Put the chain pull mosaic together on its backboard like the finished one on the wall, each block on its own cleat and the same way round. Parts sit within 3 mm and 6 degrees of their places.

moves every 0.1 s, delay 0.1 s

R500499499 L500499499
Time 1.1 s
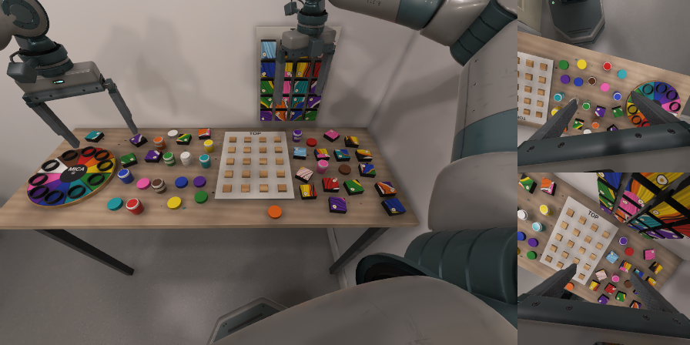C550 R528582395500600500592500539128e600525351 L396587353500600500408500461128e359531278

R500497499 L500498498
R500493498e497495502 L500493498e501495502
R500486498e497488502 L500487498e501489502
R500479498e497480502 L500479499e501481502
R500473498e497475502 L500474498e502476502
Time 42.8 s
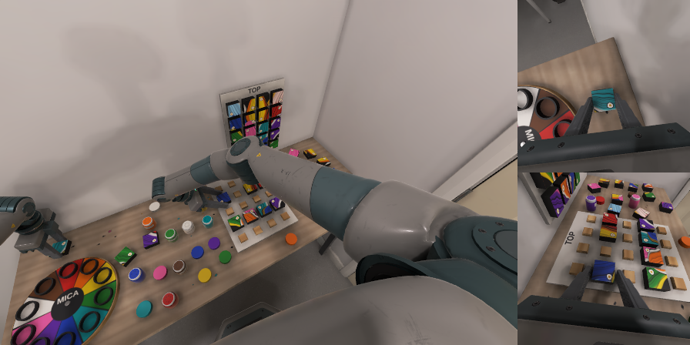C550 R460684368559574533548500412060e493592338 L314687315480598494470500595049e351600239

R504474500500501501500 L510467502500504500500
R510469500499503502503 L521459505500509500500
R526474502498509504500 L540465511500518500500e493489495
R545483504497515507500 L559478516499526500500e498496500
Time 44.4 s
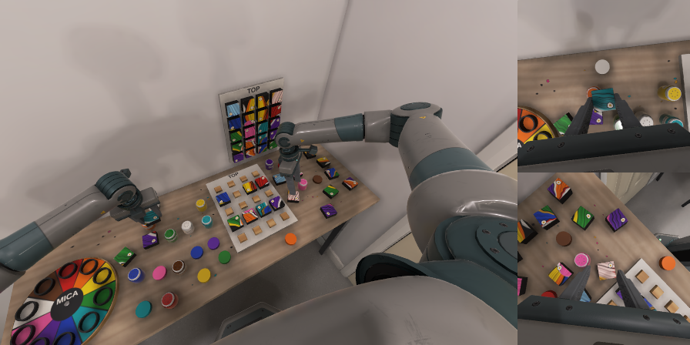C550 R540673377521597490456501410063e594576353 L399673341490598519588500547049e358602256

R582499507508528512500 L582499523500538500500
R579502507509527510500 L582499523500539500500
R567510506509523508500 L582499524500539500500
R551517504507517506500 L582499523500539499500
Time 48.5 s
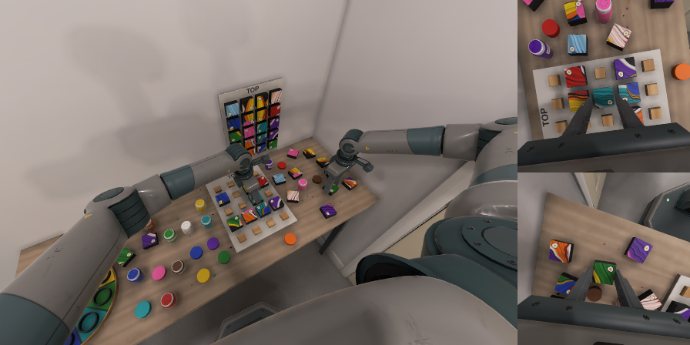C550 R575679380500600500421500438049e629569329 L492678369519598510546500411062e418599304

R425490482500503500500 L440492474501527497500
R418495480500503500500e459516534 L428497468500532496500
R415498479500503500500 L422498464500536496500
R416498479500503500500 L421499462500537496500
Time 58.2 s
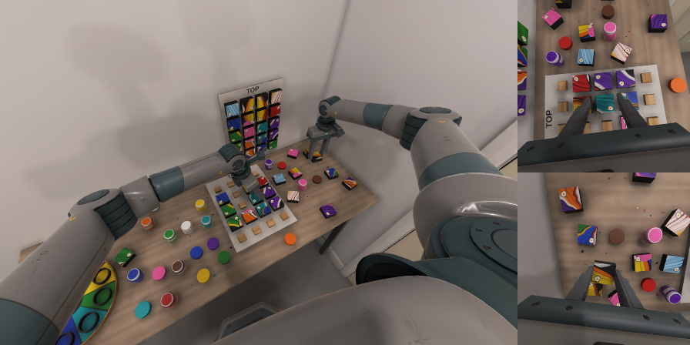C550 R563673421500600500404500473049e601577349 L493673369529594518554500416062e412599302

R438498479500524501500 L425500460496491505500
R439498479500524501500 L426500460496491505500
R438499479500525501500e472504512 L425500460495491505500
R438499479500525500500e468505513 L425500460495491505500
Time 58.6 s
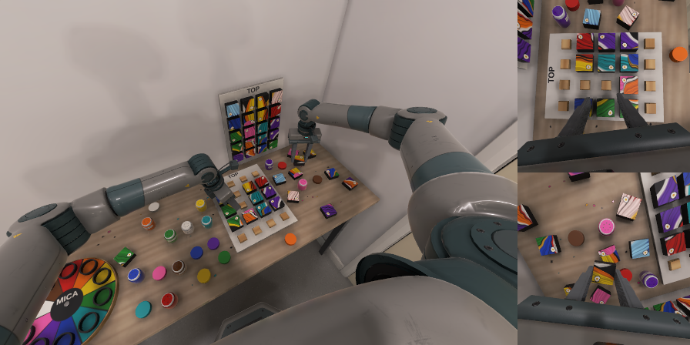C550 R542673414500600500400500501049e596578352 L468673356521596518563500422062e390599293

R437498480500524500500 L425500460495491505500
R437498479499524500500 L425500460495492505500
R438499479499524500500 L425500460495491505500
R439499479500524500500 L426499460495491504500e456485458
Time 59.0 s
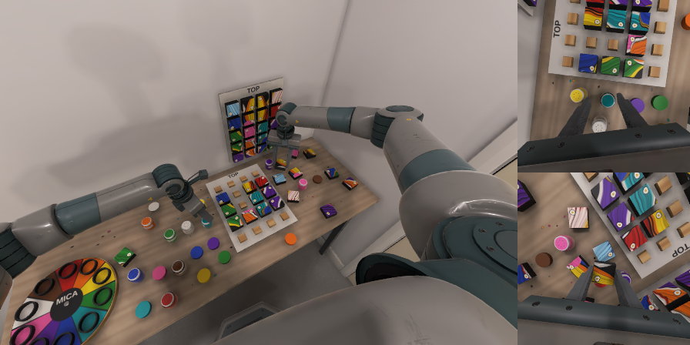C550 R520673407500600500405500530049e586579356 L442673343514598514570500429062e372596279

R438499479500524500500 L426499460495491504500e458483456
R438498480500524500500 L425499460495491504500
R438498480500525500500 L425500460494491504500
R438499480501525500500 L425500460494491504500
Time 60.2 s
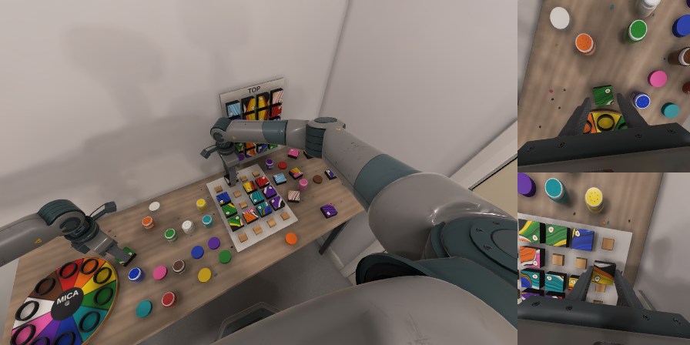C549 R466677390500600500451500587049e544590358 L377680308501600500587499451062e342583236

L501504499
hold
hold
hold
hold
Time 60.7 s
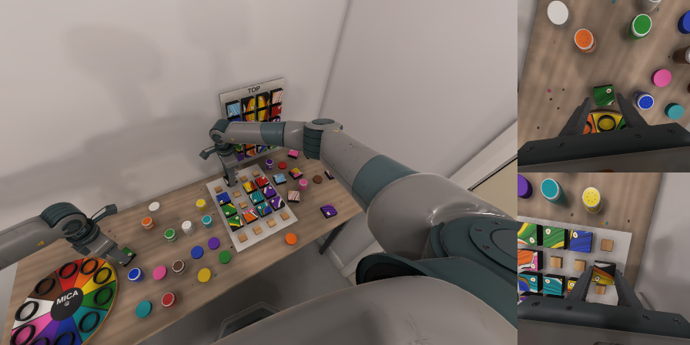C550 R465678390500600500452500588049e542591358 L376682308500600500587500451062e342584236

R502500500 L502499500
R504500500 L503499501
L504499501
hold
hold
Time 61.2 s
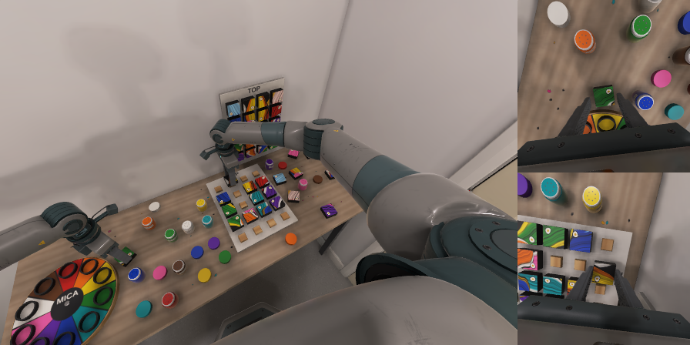C550 R466678390500600500452500588049e542591358 L377682308500600500587500451062e343584236

hold
R501506499 L501505499
R501512499 L502511499
R501516499 L502515499500499500500
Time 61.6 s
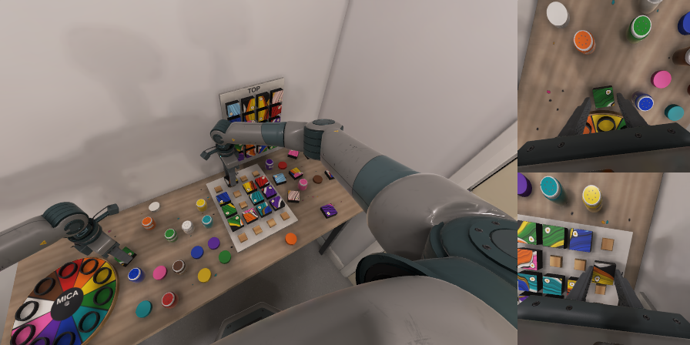C550 R466680390500600500452501588049e542591358 L377683308500600500587500451062e343584237

R501514500 L502514500
R501510499 L501509500
R502507499501500500511 L501505499500500500460
L501501499500500500460
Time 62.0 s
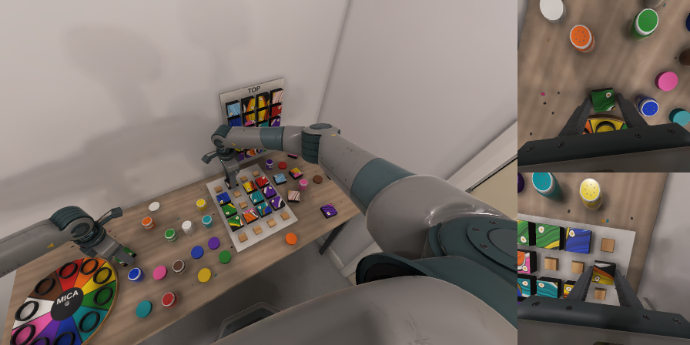C550 R466684390500600499452500588049e541593356 L377688308500600500588500452062e344587237

L502499500500500500460
L502499500500500500490
R501498499 L502499500500500500490
R501491499 L501497499500500500490
R502483500 L501494499
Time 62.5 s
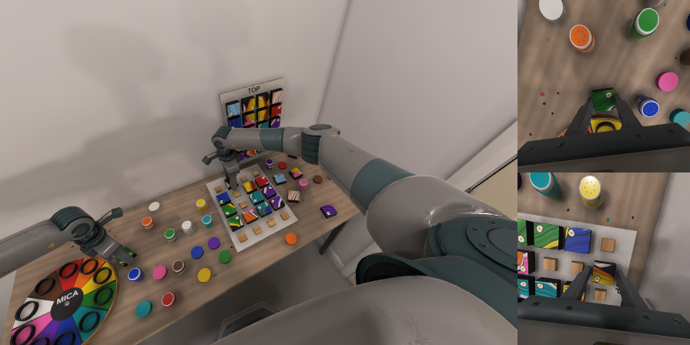C550 R466685390500600500452500588060e541594356 L377688308500600500588499452049e344587237

R504473500 L502491499
R510468501 L504489500
R526472505500499500500 L506491500
R544482509 L508493500
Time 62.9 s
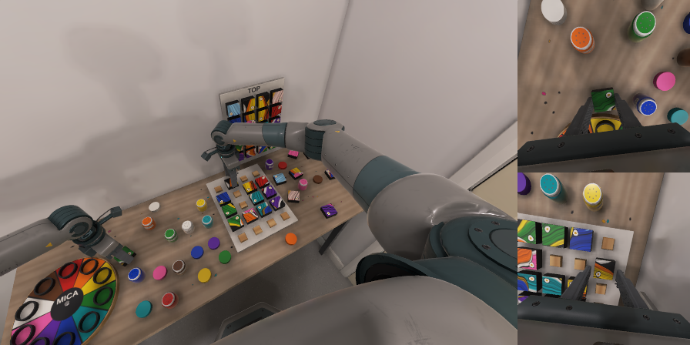C550 R467678390500600501452499588060e544590358 L378686308501600500588499452049e344586237

R565492513499498500500e553490503 L510496500
R577497516e561490499 L512498501
R584499518500498500500 L512499501
R585499517500498500500 L512499500
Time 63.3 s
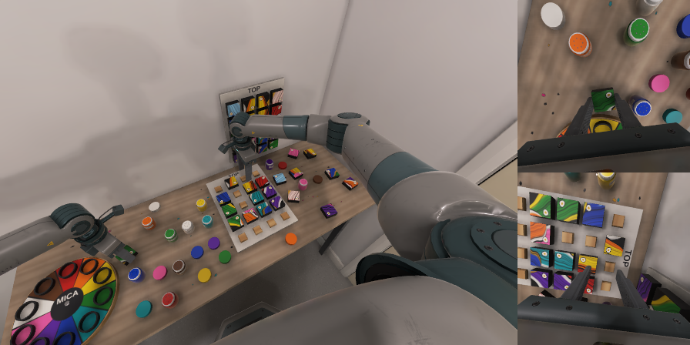C550 R485673395500600500450500587060e561586359 L380684309501600500588499452049e344586238

R585499517500498500500 L511500500
R585500517500498500500 L509502499
R584501517500498500500 L507504499
R580503517500498500500 L505505499
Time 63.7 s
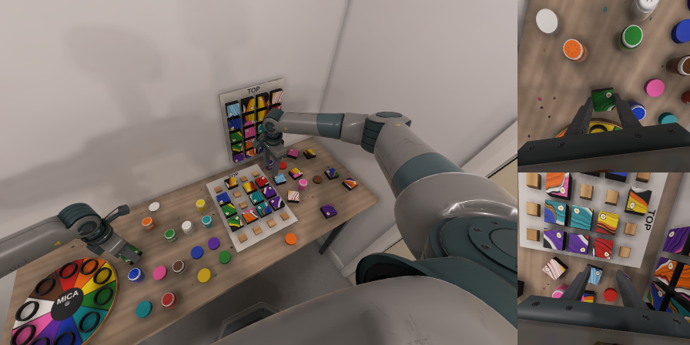C550 R514674401500600500448499586060e584584355 L384685309500600500588499452049e344588240

R568510514 L504506500
R552518511500498500500 L502507500
R532520506
R515517503 L499503500501500500513
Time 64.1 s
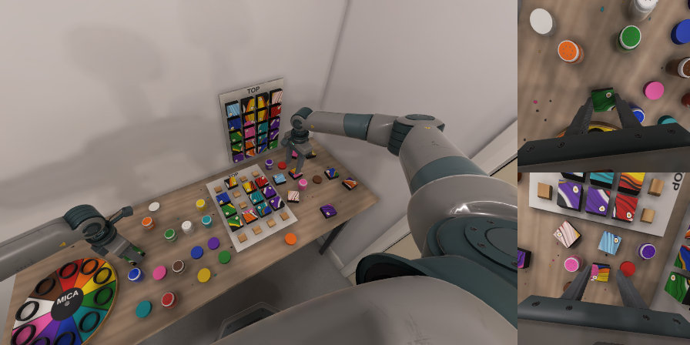C550 R538677407499600500446500584060e597582350 L385687309500600499588499452049e345589240

R505509500 L499501499
hold
R500500498
hold
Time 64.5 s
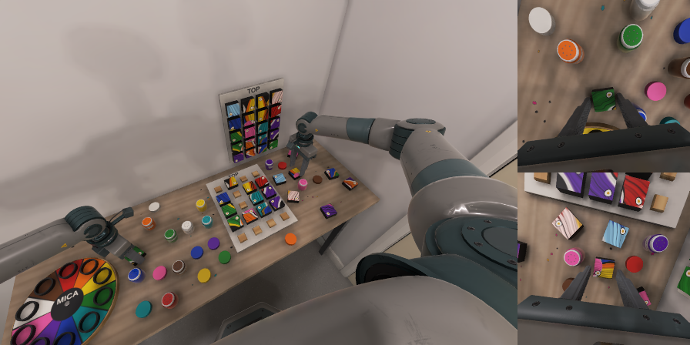C550 R543682408499600500446500584060e598584349 L385688309500600500588500452062e345589240

L501495499
L500490499
L500484500500499500500
L500481499500497500500
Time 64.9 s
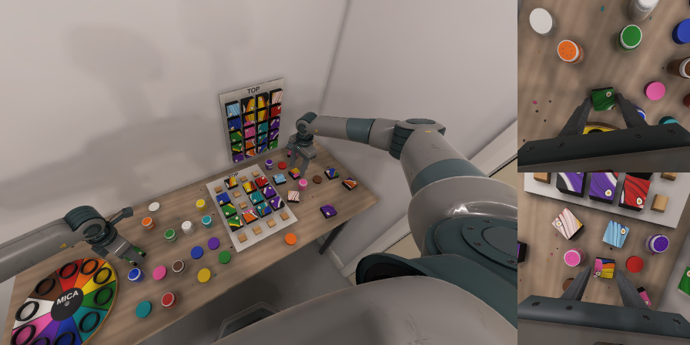C550 R543682408499600500446499584060e598584349 L385687309500600500588500452062e345589240

L500484499501489500500
L500490499502480499500
L500496499504470499500
L500498499505462499500e499505490
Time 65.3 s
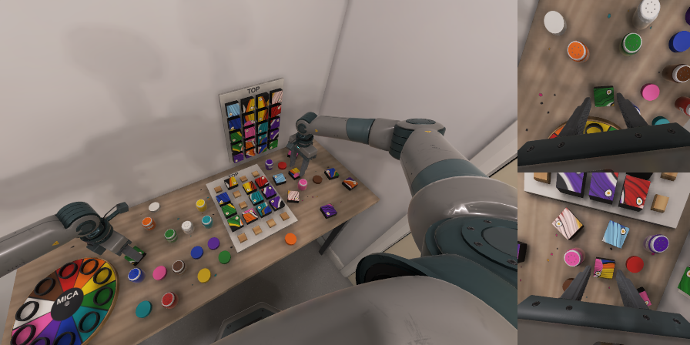C550 R542682408499600500446500584060e598584349 L385682309501600501592500462062e344587238

L500499499506458499500
L501499499506457500500
L500499499506456501500
L500499499506456501500
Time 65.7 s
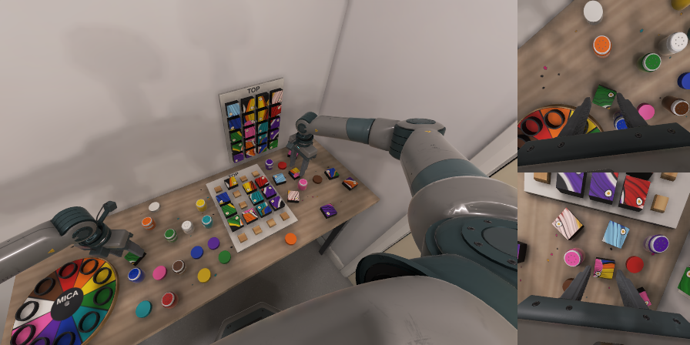C550 R543682408499600500446500584060e598584349 L385681309499600508600500508062e344589234

L500499499506455502500
L500499499505456503500e507514502
L501500499505457504500
L501499499504461504500
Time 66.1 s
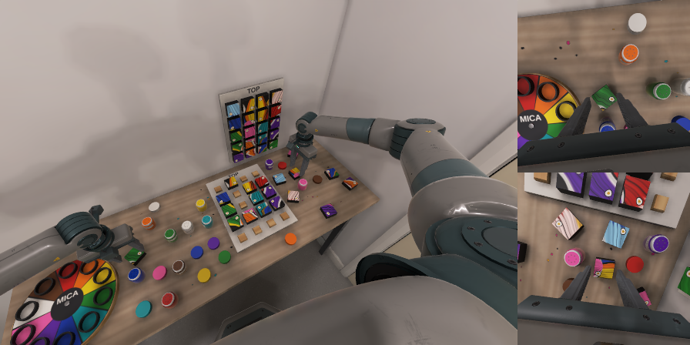C550 R543682408499600500446500584060e598584349 L385681309492599512582500558062e345594232

L501500499503469503500
L500499499502478502500
L500499499501488502500
hold
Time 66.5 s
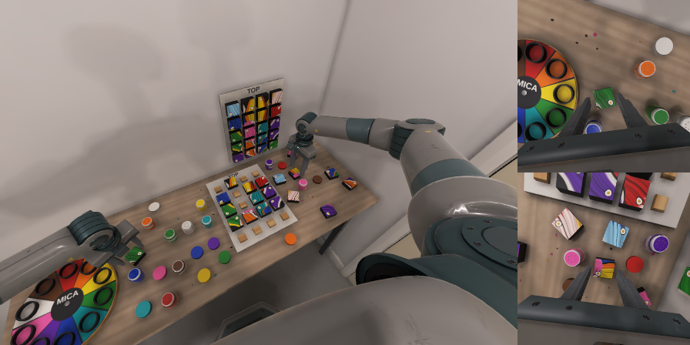C550 R542682408499600500446500584060e598584349 L385682309483598511553500585062e348599234

hold
hold
L500500499500500500500
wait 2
R499499499
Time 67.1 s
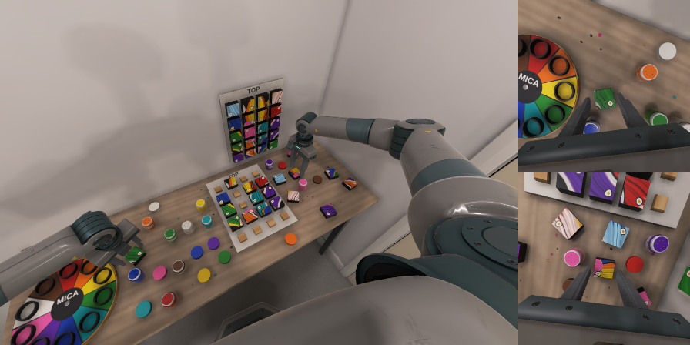C550 R542682408499600500446500584060e598584349 L385681309482598510549500587062e348600234

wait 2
R498505499500501499500
R497512498
R498516498
R499514498
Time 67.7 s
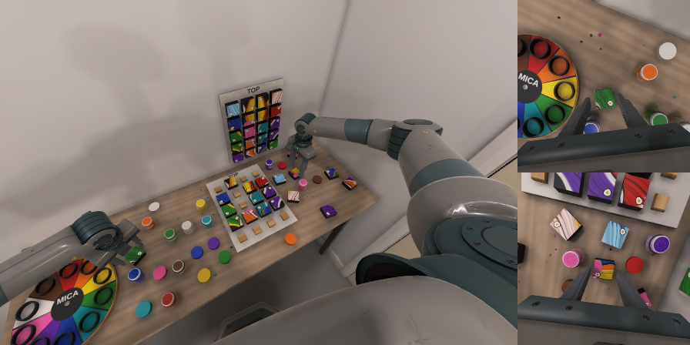C550 R542684408500600500446500584060e596585350 L385681309482598510549500587062e348600234

R500509499
R500504499500500500460
R500501499500500500460
R500499499500500500460
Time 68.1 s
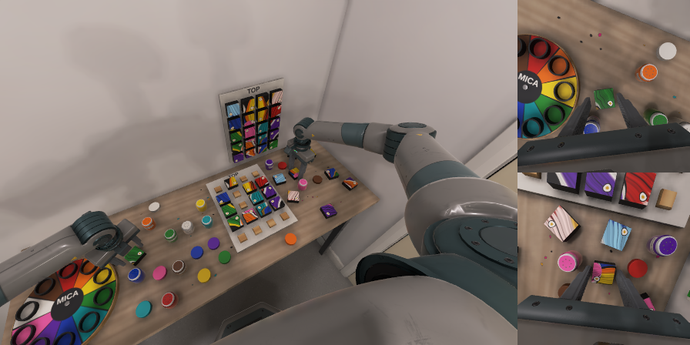C550 R542688407500600500446500584053e595587349 L385682309482598510549500587062e348600234

R500499499500500500490e496498503
R500498499500500500490
R500491499500500500490
R499480499
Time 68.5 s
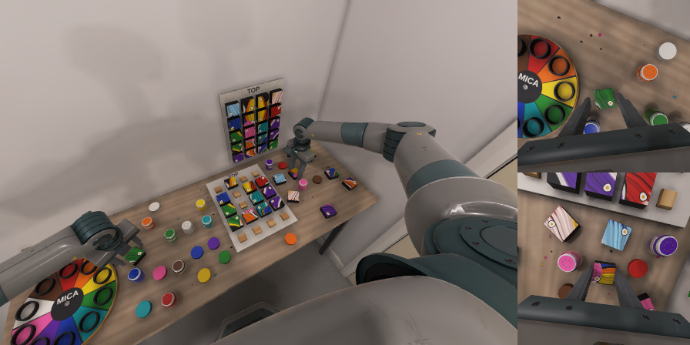C550 R542688408500600500446500584049e595587350 L385681309482598510549500587062e348600234

R493467496
R483460491500501500500
R466466484
R451478477500502500500 L500499499
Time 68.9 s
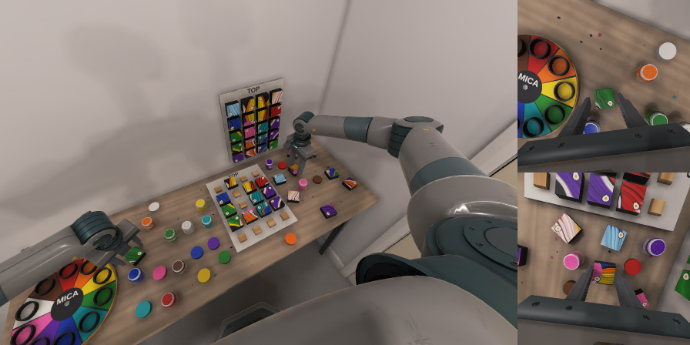C550 R539679407500600500447500585049e597583350 L385681309482598510549500587062e348600234

R439490472
R433496469500502500500
R431499468e458509513
R430499467499502500500
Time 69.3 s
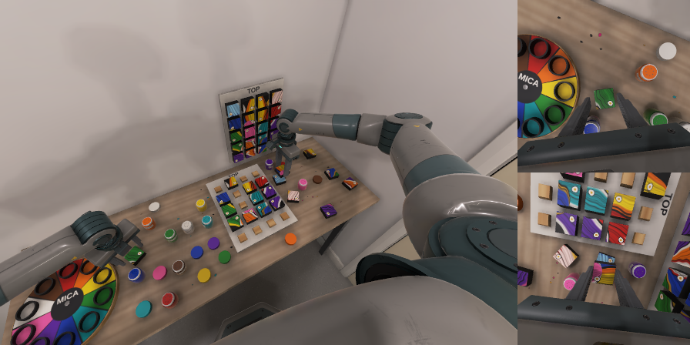C550 R521674398501600500448500586049e589583353 L385681309482598510549500587062e348600234

R430499467
R430499467500502501500
R431500468
R434502470500502501500
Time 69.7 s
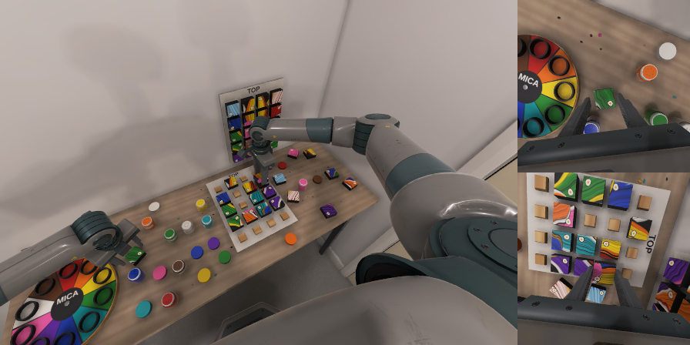C550 R496674387501600500450501587049e573587357 L385681309482598510549500587062e349600234

R444507474
R458511480500501500500
R475513487e473508498
R489511493
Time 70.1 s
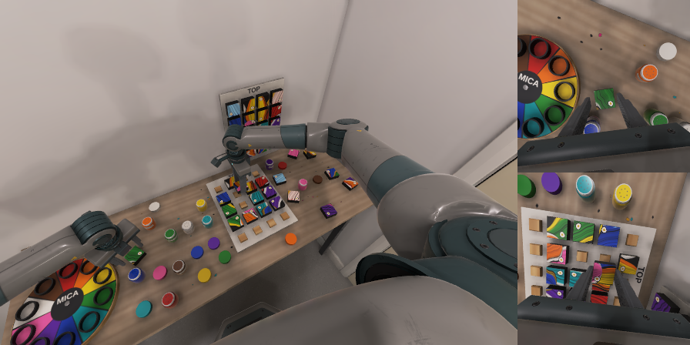C550 R476676378500600500452501588049e557591358 L385681309482598510549500587062e349600235

hold
hold
hold
hold
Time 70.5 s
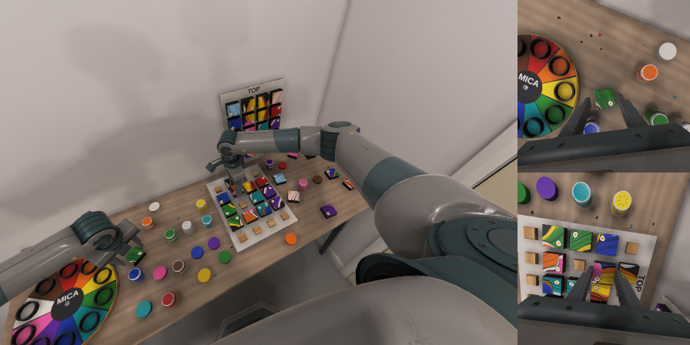C550 R473679376500600500452500588049e554593357 L385681309482598510549500587062e349600234

hold
R500506499 L502506500
R500512499 L503513500
R501516498 L503517500
R501514499501501500500 L502515500e503505503
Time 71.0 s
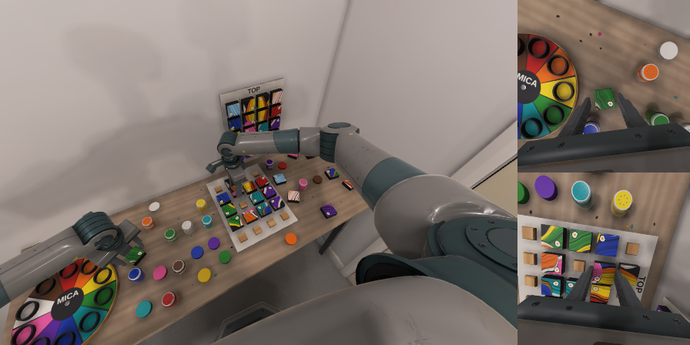C549 R473681376500600500452501588049e553594357 L385683310482598510549500587062e349601235

R501510499 L501510500
R501506499500500500510 L501504500500500500460
R501502500500500500504 L501501499500500500460
L501500499500500500460
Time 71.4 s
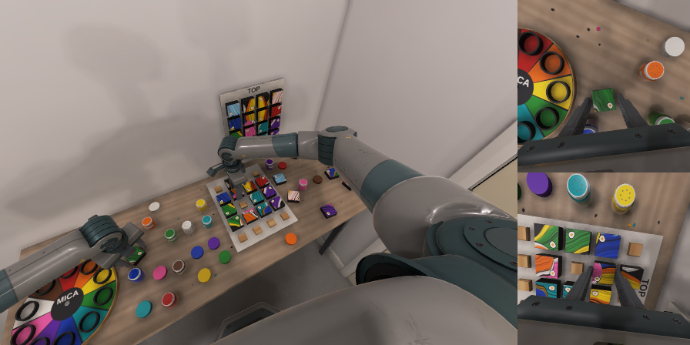C549 R473685376501600500452501588059e553596356 L386688310482598510549500587054e350602235

L501500499500500500490
R501498499 L501498499500500500490
R501491499 L501491499500500500490
R501483499 L502481500500501500500
